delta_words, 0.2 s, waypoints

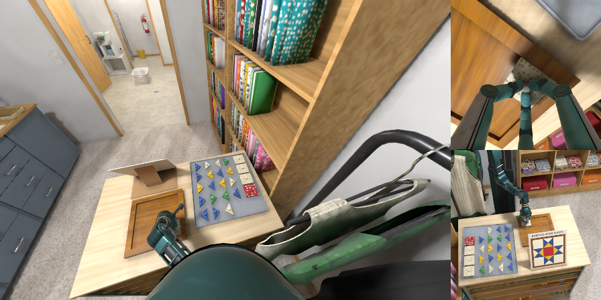R -273 827 247, -4 99 12, 35 13 -93, 10, tips 0 -13 152, 12 7 152, -11 7 152. Base. Camera 1707, 0 72 69, 100 0 0

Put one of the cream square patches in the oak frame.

R up 1 tipaway 0 open 2t500499500i501500500m499500500 B500500500
